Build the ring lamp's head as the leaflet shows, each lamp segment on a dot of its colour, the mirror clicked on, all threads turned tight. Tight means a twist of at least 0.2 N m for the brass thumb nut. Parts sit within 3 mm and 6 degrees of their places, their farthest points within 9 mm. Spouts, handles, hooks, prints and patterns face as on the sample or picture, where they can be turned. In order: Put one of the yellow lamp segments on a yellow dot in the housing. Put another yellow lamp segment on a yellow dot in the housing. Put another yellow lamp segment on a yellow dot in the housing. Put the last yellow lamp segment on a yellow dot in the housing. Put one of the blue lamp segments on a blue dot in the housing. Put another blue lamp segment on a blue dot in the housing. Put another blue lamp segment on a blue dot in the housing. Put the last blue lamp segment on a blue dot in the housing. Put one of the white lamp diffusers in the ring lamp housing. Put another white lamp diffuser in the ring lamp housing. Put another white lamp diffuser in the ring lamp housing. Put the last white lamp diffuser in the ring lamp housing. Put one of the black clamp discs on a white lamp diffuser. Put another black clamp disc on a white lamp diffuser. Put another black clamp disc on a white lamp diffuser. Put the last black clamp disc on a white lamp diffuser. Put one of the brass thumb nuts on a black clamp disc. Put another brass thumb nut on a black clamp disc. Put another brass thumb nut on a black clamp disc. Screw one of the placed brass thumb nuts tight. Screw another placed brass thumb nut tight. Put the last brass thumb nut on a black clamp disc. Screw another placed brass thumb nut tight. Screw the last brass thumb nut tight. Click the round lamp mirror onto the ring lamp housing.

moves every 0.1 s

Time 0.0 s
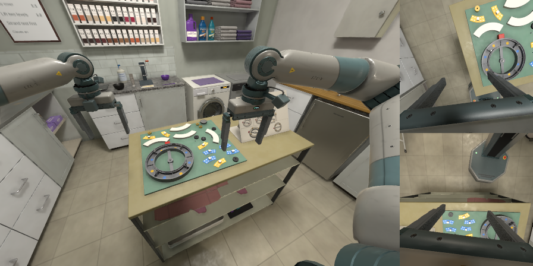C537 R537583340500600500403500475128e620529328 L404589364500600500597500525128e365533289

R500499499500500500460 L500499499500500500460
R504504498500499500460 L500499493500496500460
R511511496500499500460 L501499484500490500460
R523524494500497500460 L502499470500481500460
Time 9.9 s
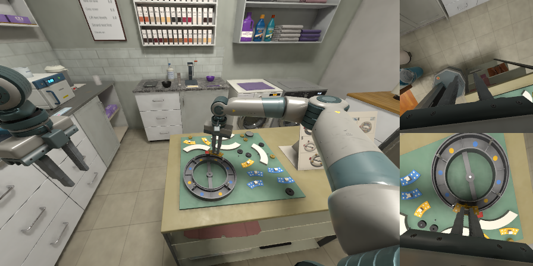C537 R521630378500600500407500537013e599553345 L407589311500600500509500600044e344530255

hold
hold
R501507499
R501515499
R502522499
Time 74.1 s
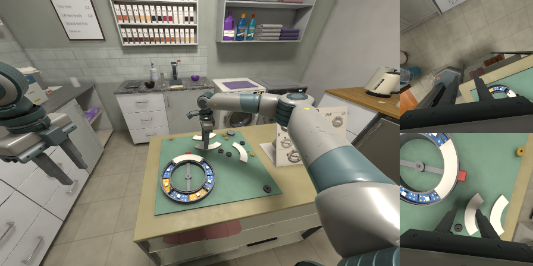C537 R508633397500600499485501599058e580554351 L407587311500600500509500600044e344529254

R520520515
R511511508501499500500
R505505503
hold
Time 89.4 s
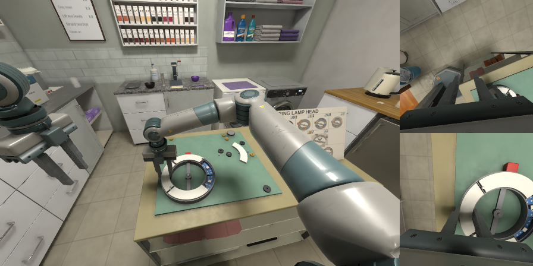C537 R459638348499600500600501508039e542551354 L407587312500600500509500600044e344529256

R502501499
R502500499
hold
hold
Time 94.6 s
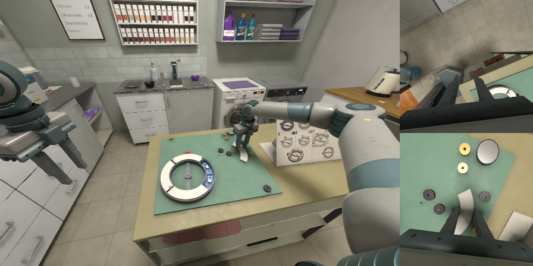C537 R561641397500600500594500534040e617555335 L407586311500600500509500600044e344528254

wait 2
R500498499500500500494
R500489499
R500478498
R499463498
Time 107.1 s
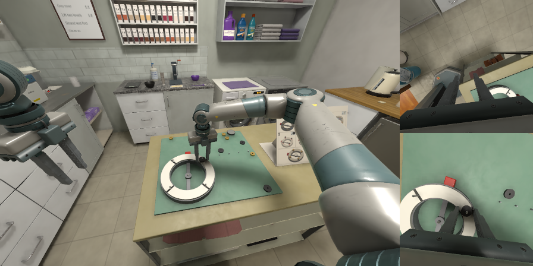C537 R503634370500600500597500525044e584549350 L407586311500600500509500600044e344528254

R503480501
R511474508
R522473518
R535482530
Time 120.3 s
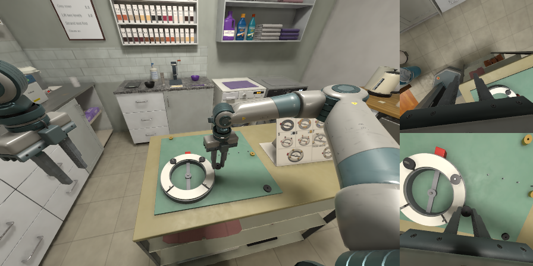C537 R518625348501600501597499525031e601544343 L407586311500600500509500600044e344528255

R462507448e457498517
R470506459e464500514
R479504470e471499509
R489502483e484501505
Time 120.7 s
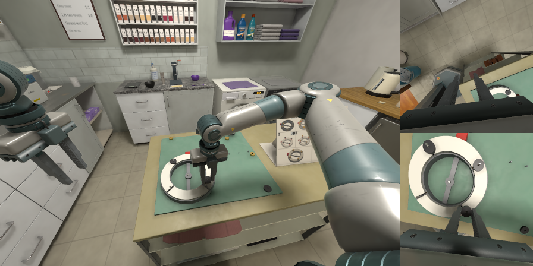C537 R507628334500600500597500525031e589543348 L407586311500600500509500600044e345528255

Re494502502
hold
hold
hold
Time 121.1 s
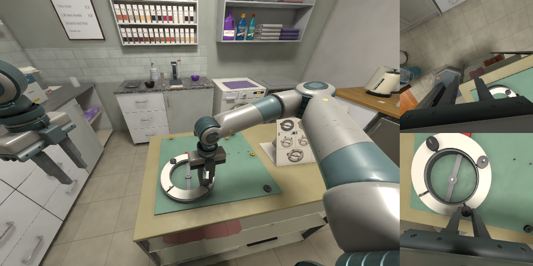C537 R506628332500600500597500525031e587543349 L407586311500600500509500600044e344528255

R500499499
R500500499
R501502499
R501503500
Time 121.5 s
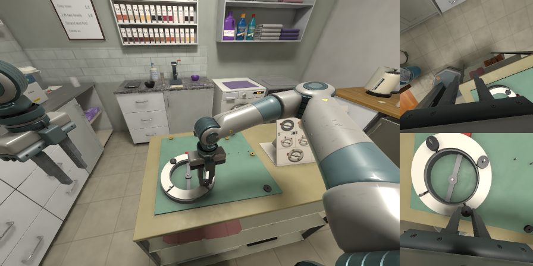C537 R506628332500600500597500525031e587543349 L407586311500600500509500600044e344528255

R501504500
R501503500
R501503499
R501503499
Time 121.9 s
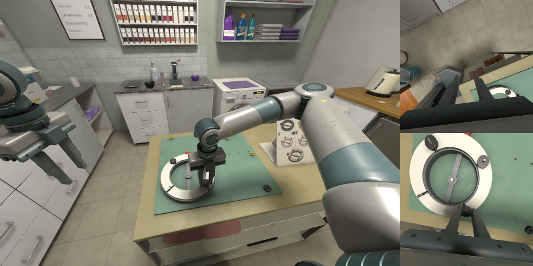C537 R506629332500600500597500525031e587544349 L407586311500600500509500600044e344528255

hold
hold
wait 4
R502499499
hold
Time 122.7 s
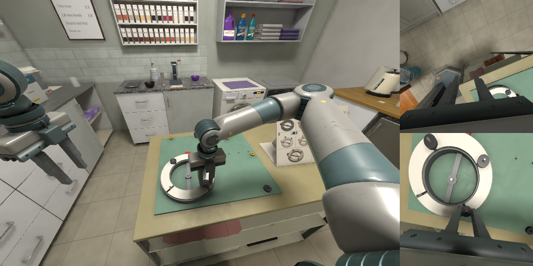C537 R506630332500600500597500525031e587545349 L407586311500600500509500600044e344528255

hold
hold
R501505499
R501509499
R501512499
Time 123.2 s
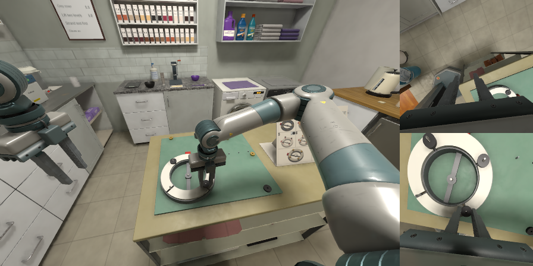C537 R506631332500600500597500525031e587546349 L407586311500600500509500600044e344528255

R501510499
R501506499
R501502499500500500513
hold
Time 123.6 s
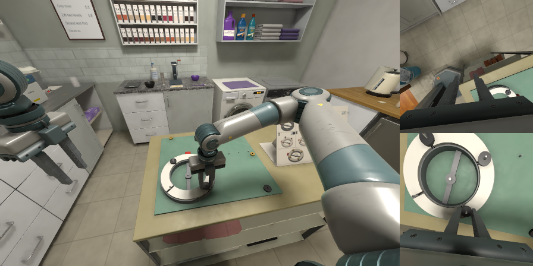C537 R506634332500600500597500525031e587548349 L407586311500600500509500600044e344528255

R501497499
R501488499
R503478499
R517473500
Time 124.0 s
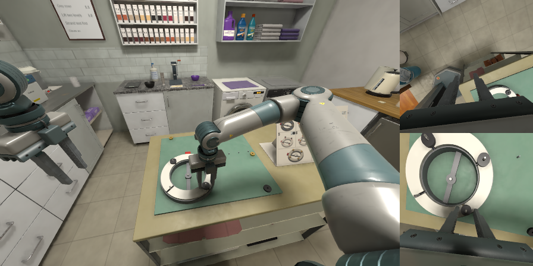C537 R506631332500600500597500525044e588546349 L407586311500600500509500600044e344528255

R535473500e539484484
R555482501e559492475
R568492501e571499466
R575500500500500500500e577508458
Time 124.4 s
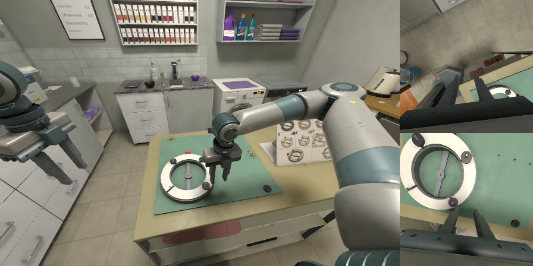C537 R522625332500600500597500525044e605543341 L407586311500600500509500600044e344528255

R577502501500500500506e578511450
R577503500e574513444
R576504500
R572507500
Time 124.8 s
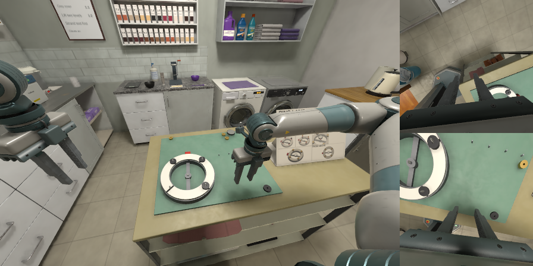C537 R548625333499600500597501525050e632547322 L407586311500600500509500600044e344528255

R568512500
R560520500
R550526500
R537526500
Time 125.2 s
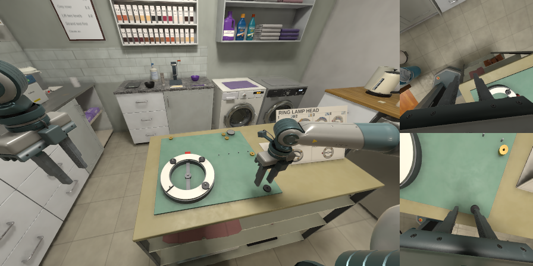C537 R569632333499600500597501525050e648554302 L407586312500600500509500600044e344528255

R526521500
R515512500
hold
hold
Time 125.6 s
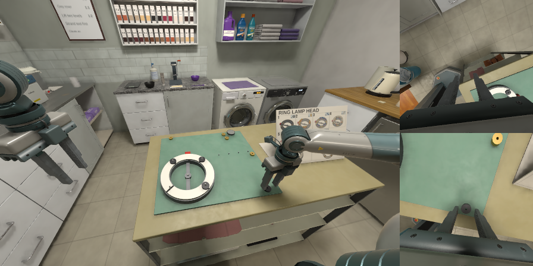C537 R576637334500600500597501525050e651557296 L407586312500600500509500600044e344528255

hold
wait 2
R499499499
R498499499
hold
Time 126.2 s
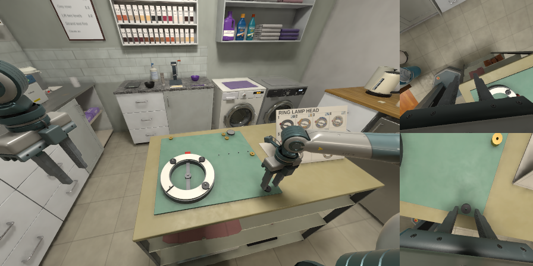C537 R576637334500600500597500525050e651557296 L407586312500600500509500600044e344528255

hold
hold
R499505499
R499511499
R499514499
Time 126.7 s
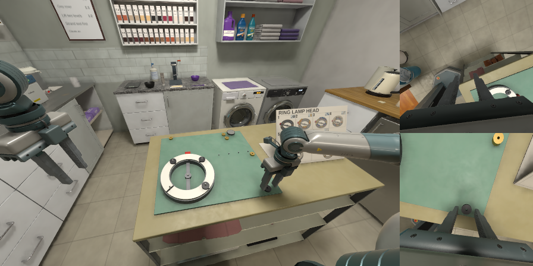C537 R576639334500600500597500525050e651557297 L407586312500600500509500600044e344528255

R500512499
R500508499
R500503499500500500460
R500500499500500500460
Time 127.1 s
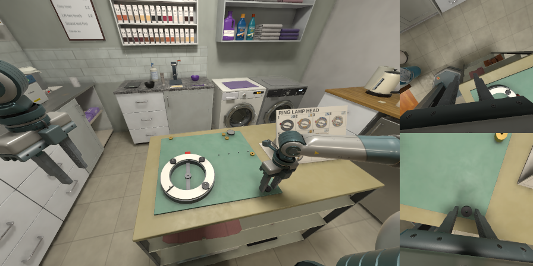C537 R576643334500600500597500525045e651558297 L407586312500600500509500600044e344528255

R500499499500500500460
R500499499501500500490
R500498499501500500490
R500489499500500500490
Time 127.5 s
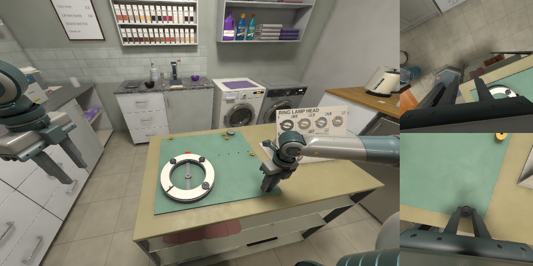C537 R576643334500600500597500525033e651558297 L407586312500600500509500600044e344528255

R499477499
R497462499e499489500
R492453499e496484505
R474456498e486482524
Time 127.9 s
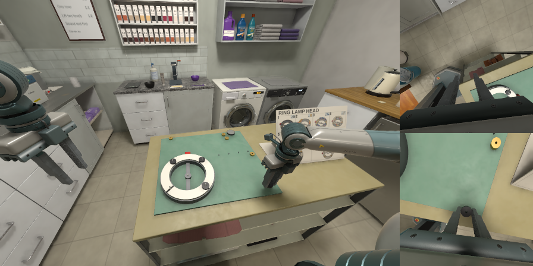C537 R575632334500600500597500525033e651555297 L407586312500600500509500600044e344529255

R454467497e471478545
R436481496e456478563
R427492496e444480570
R423498495e435483570
